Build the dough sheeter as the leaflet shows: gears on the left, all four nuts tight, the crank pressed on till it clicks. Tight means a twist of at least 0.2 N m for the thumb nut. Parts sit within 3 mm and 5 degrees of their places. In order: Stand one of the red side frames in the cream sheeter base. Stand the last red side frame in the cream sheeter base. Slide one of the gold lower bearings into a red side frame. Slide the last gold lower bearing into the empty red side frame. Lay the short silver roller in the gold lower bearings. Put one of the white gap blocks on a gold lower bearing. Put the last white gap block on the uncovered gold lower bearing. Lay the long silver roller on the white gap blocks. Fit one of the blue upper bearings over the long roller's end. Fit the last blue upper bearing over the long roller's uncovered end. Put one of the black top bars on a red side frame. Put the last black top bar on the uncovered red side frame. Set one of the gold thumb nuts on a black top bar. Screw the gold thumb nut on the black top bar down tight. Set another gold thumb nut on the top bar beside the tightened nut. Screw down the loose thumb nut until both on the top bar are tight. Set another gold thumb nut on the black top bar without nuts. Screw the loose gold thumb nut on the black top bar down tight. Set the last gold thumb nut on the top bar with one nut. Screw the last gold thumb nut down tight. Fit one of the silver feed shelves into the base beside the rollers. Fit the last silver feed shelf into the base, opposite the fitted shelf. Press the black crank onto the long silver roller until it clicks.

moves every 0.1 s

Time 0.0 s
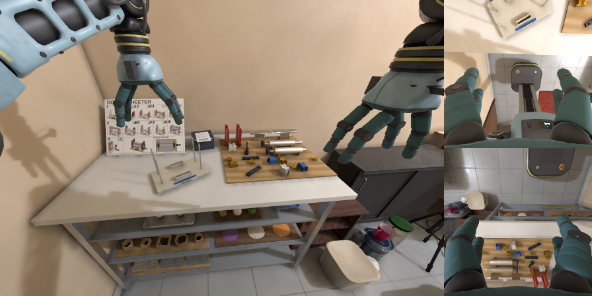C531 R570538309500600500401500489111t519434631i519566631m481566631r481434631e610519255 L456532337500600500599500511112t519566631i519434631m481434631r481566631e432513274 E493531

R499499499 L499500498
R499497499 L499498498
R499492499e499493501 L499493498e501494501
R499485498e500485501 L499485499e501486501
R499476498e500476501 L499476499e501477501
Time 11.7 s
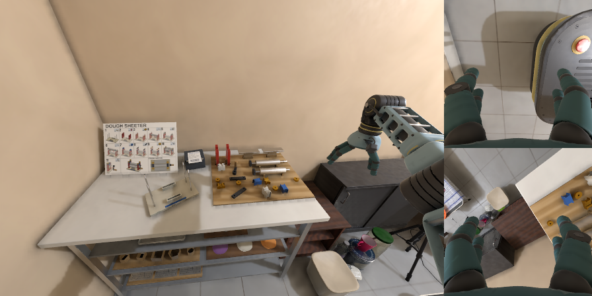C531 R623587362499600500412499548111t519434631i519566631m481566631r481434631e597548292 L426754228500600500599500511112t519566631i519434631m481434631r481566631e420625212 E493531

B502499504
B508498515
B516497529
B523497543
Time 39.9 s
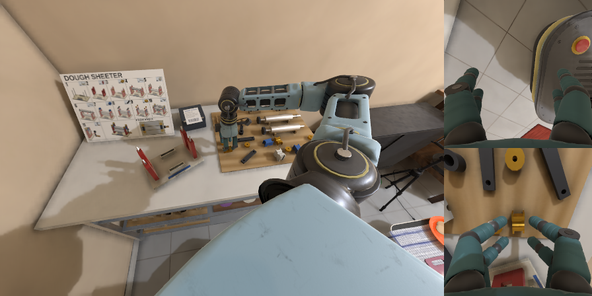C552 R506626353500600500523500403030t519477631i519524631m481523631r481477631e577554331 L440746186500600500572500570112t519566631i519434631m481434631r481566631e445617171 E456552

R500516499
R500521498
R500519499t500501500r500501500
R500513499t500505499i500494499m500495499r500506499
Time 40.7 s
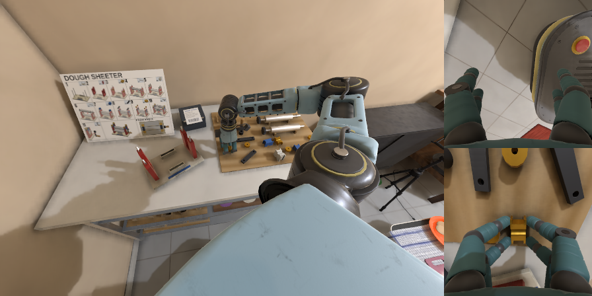C552 R506633353500600500524500403021t519482631i519519631m481520631r481482631e575556332 L440746186500600500572500570112t519566631i519434631m481434631r481566631e445617171 E456552

Rt500500499i500501500m500499500r500502500
Rt500504498i500495498m500495498r500505498
Rt500508497i500489496m500490496r500511496
Rt500511496i500484494m500485494r500515494
Rm500486495
R500497499t500509497
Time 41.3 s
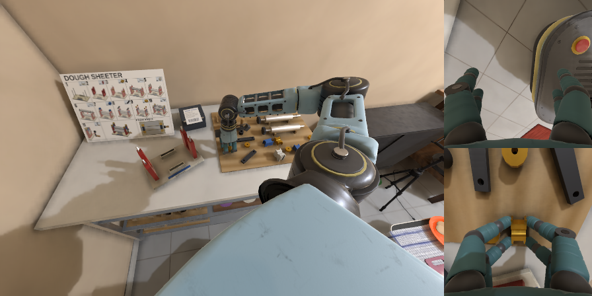C552 R506633353500600500524500403018t519484631i519518631m481518630r481484631e575556332 L440746186500600500572500570112t519566631i519434631m481434631r481566631e445617171 E456552

R499484498
R498468498
R493451496500504500500
R488441494500508500500
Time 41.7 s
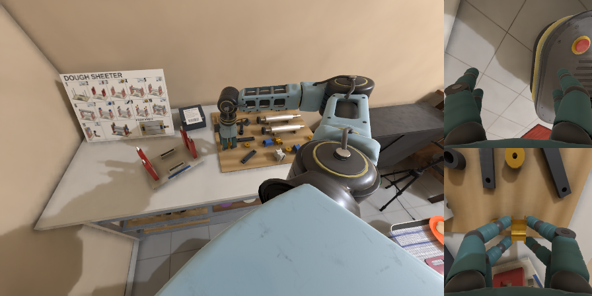C552 R505626353500600501523501403018t519484631i519518631m481518630r481484631e576554331 L440746186500600500572500570112t519566631i519434631m481434631r481566631e445617171 E456552

R480438491500514500500
R473440489500519499500e481488512 Le500500499
R465447485499523499500e472486516
R457454483499525500500
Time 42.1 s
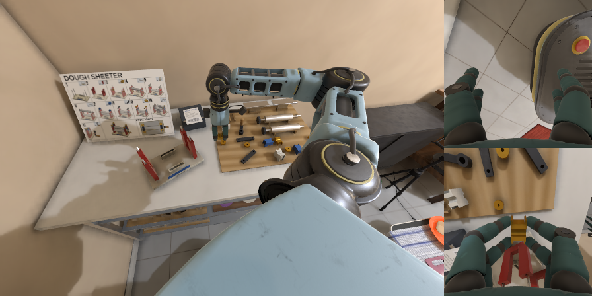C552 R496605350500600501502501400018t519484631i519518631m481518630r481484631e572551334 L440746186500600500572500570112t519566631i519434631m481434631r481566631e445617171 E456552

R450463480499525500500
R445471478500525500500
R441479477500525500500
R440486476500525500500
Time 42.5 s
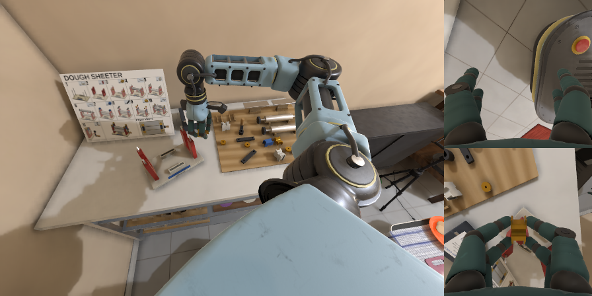C552 R479596344501600500475501403018t519484631i519518631m481518630r481484631e557547340 L440746186500600500572500570112t519566631i519434631m481434631r481566631e445617170 E456552

R439491475500525501500
R438494475500524501500
R438496475500524501500
R438497475500525501500e436491495
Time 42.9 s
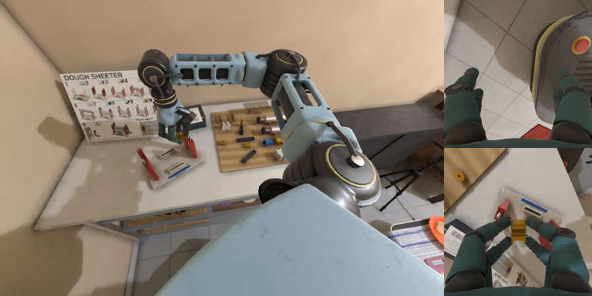C552 R459595336501600500451501413018t519484631i519518631m481518630r481484631e537545342 L440746186500600500572500570112t519566631i519434631m481434631r481566631e446617170 E456552

R438497475500525501500
R438497475501525501500
R439497476501524501500
R442500477501523501500
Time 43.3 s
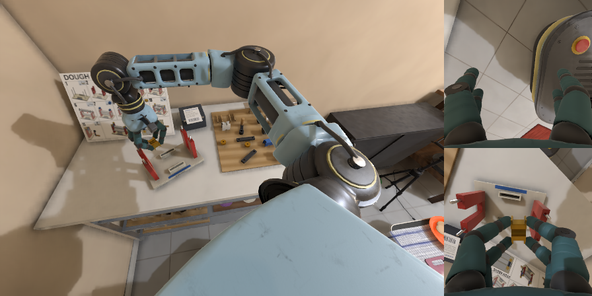C552 R440593329502600500429501429018t519484631i519518631m481518630r481484631e517542339 L440746186500600500572500570112t519566631i519434631m481434631r481566631e446616170 E456552

R453510481500518501500
R466521486500513502500
R481527493
R492526497
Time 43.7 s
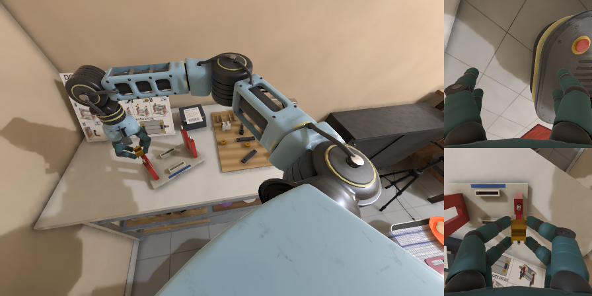C552 R429599325501600500420501440018t519484631i519518631m481518630r481484631e505544334 L440746187500600500572500570112t519566631i519434631m481434631r481566631e446616170 E456552

R499519500
hold
hold
hold
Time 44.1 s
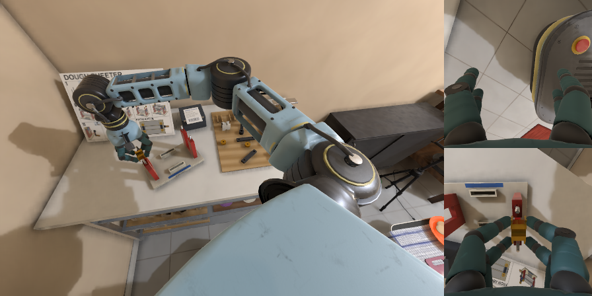C552 R429603325500600500420500440018t519484631i519518631m481518630r481484631e505546334 L440746186500600500572500570112t519566631i519434631m481434631r481566631e446616170 E456552

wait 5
R502499500
hold
hold
R501499500
hold
hold
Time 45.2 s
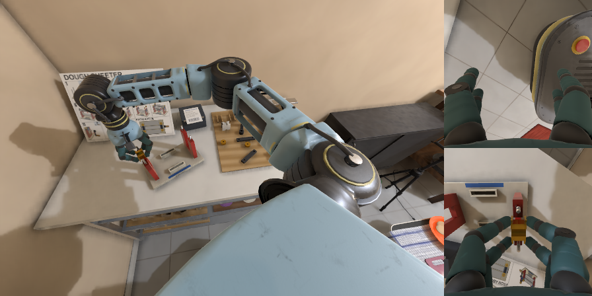C552 R429603325500600500420500440018t519484631i519518631m481518630r481484631e505546334 L440746186500600500572500570112t519566631i519434631m481434631r481566631e446616170 E456552

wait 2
R502500500500499500500
R502502500
R502504500
R501504500
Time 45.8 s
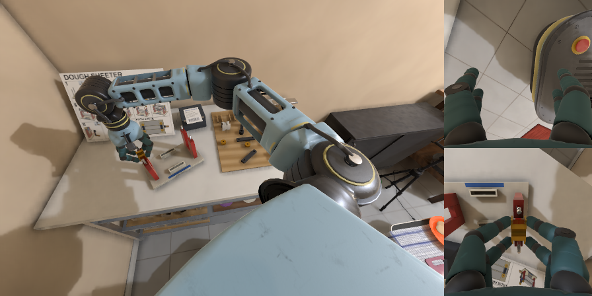C552 R429604325500600500420500440018t519484631i519518631m481518630r481484631e505546334 L440746186500600500572500570112t519566631i519434631m481434631r481566631e446616170 E456552

R501504500
hold
hold
R501500499
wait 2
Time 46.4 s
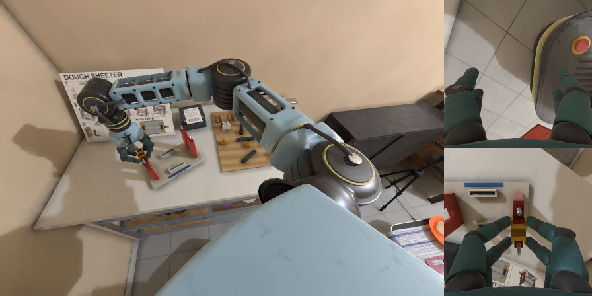C552 R429605325500600500420500440018t519484631i519518631m481518630r481484631e505547334 L440746186500600500572500570112t519566631i519434631m481434631r481566631e446616170 E456552

hold
R501511500
R501524500
R501535500
R501539500t500508498r500514494
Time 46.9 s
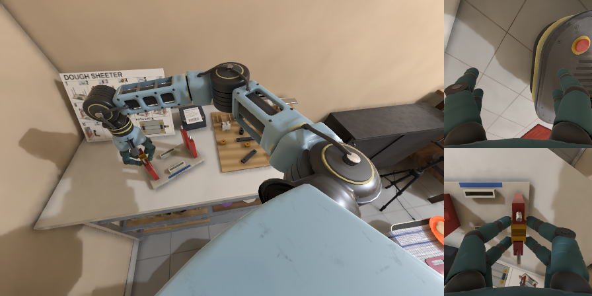C552 R429611325500600500420500440018t519484631i519518631m481518630r481484631e505550334 L440746186500600500572500570112t519566631i519434631m481434631r481566631e446616170 E456552

R502536500
R502532500
R501525499
R501518499
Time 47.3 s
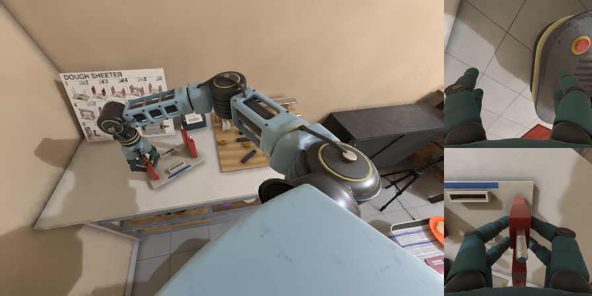C552 R429622325500600500420500440018t519484631i519518631m481518630r481484631e504555334 L440746186500600500572500570112t519566631i519434631m481434631r481566631e446616170 E456552

R501511499
hold
hold
hold
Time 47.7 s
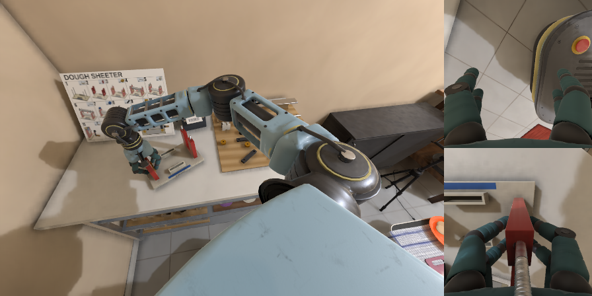C552 R429624325500600500420500440018t519484631i519518631m481518630r481484631e504556334 L440746187500600500572500570112t519566631i519434631m481434631r481566631e446616170 E456552

hold
Rt500504499i500492498m500493498r500507498
Rt500499500i500501500m500499500r500499500
Rt500498500i500502500m500502500r500498500
R501497500t500496500i500504500m500504500r500496500
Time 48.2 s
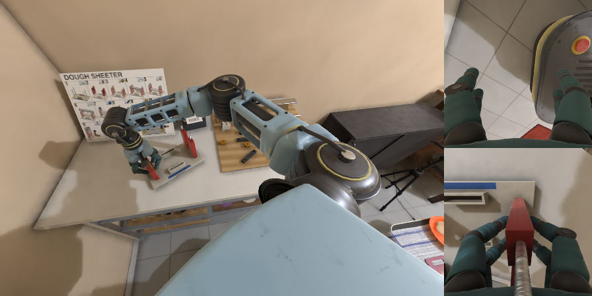C552 R429624325500600500420500440021t519482631i519520631m481519631r481482631e504556334 L440746187500600500572500570112t519566631i519434631m481434631r481566631e446616170 E456552

R501483500t500493500i500506500m500506500r500494500
R501466500i500505500
R501446500i500501500m500502500
R503434500t500499500
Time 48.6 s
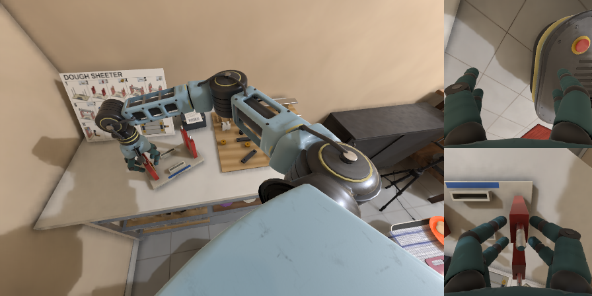C552 R429616325500600500420500440032t519476631i519525631m481524631r481477631e505552334 L440746186500600500572500570112t519566631i519434631m481434631r481566631e446616170 E456552

R511429502500501499500i500499500
R522432505500502499500
R539447511500504499500
R555465516500505500500
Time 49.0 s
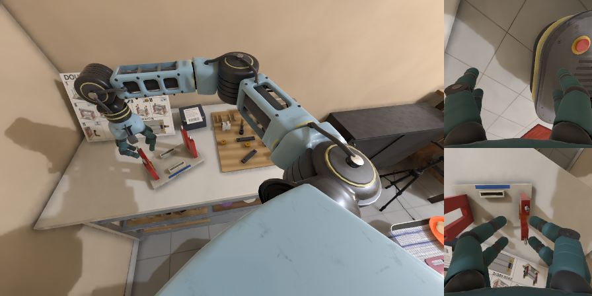C552 R434595327500600500419500441032t519476631i519524631m481524631r481476631e510543336 L440746187500600500572500570112t519566631i519434631m481434631r481566631e446616170 E456552

R567485520500506500500
R573498521500507499500t500501500
R575506521500507499500
R576510521499507498500e574507506
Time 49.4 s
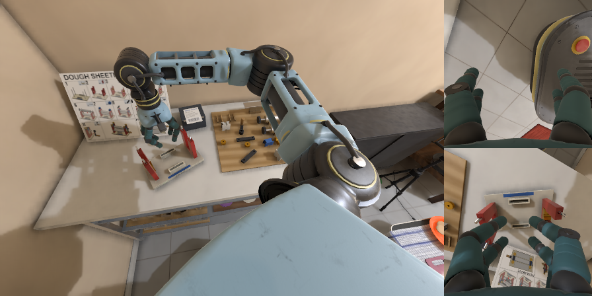C552 R452592332499600501416500446031t519476631i519524631m481524631r481476631e531543342 L440746186500600500572500570112t519566631i519434631m481434631r481566631e446616170 E456552

R576512521499507499500e575507499 Le500499504
R576512521499507499500
R576513521500507499500
R575512521500507499500
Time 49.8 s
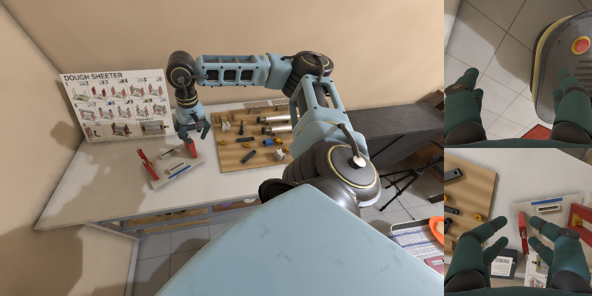C552 R478596340499600500412499453031t519477631i519524631m481524631r481476631e555546340 L440746186500600500572500570112t519566631i519434631m481434631r481566631e446617171 E456552

R575512521500507498500
R575512521499508498500
R575512521500508498500
R576512520500508499500
